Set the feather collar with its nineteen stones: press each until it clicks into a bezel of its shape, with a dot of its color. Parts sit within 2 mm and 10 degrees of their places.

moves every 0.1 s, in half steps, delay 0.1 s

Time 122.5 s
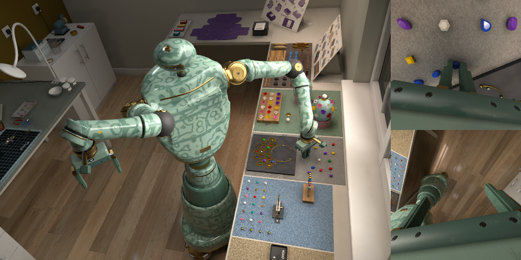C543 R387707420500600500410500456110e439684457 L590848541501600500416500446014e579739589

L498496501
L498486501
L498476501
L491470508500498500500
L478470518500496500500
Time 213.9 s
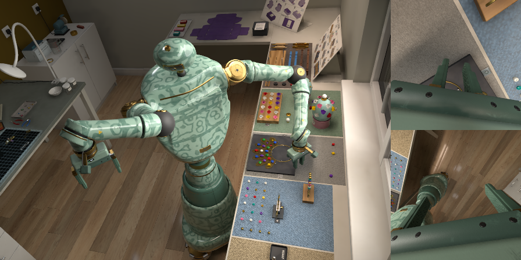C543 R387707420500600500410500456110e439684457 L575837518501600499411500454029e581742578

L610512463498430497500
L604514464498434497500
L595516467498442497500
L574518475501454497500
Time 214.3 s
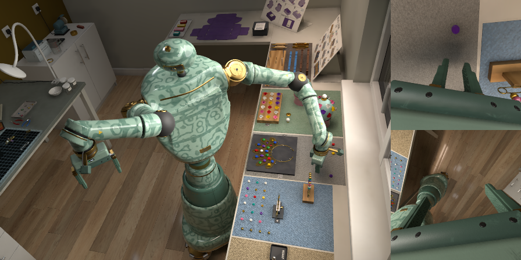C543 R387707420500600500410500456110e439684457 L601840509502600498450500413029e580745568

L548520483501468497500
L526516489501484497500
hold
L503502501499500498500
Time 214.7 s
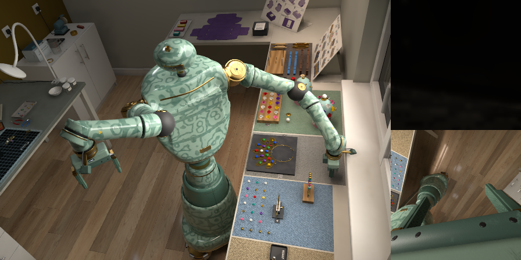C543 R387707420500600500410500456110e439684457 L612843505503600499474500404029e578751558

hold
hold
L498508501500500500497
L498516501
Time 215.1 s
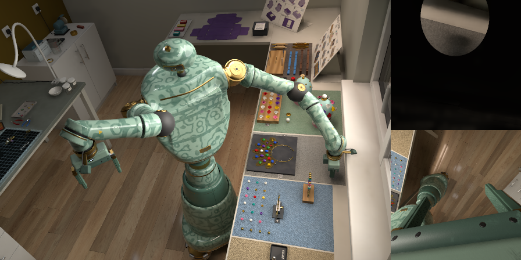C543 R387707420500600500410500456110e439684457 L613844505504600499474500404029e577751558

L498518501
L500514500
L500508500
L500504500500500500475
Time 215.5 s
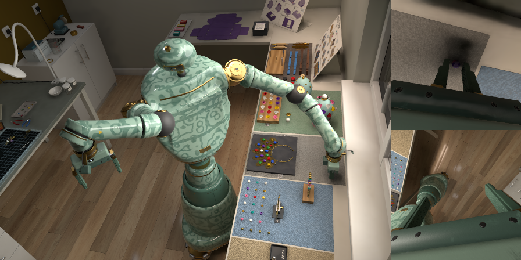C543 R387707420500600500410500456110e439684457 L613847505503600499474500403026e576753557

hold
hold
hold
L498498501
L498488501
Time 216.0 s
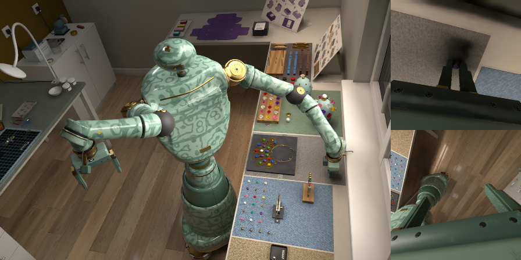C543 R387707420500600500410500456110e439684457 L613848505503600499474500403015e576753556

L498476504
L488472512
L475476524
L452478549
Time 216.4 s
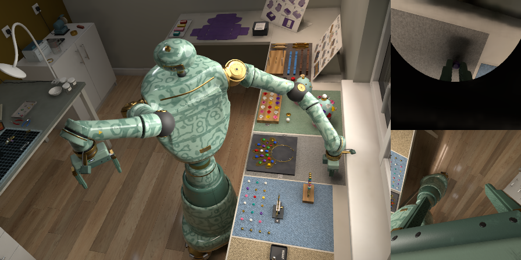C543 R387707420500600500410500456110e439684457 L612845506504600499474500403015e578750560

L430478570500500500500
L414478583
L409478586
L407482590
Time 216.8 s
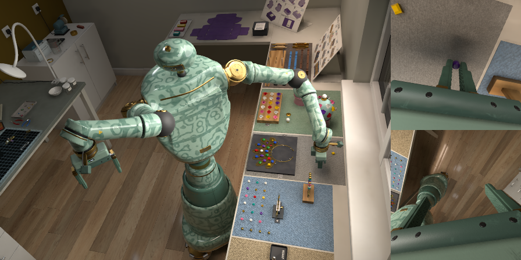C543 R387707420500600500410500456110e439684457 L599840519505600498474500404015e581742576

L407484590
L407488590
L407490590
L409492589
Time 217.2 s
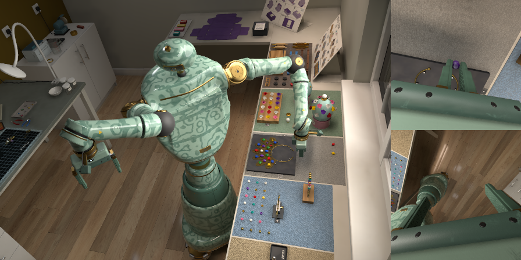C543 R387707420500600500410500456110e439684457 L580836537504600498474500404015e580732591

L409494589
L409498589
L409500586
L419504578
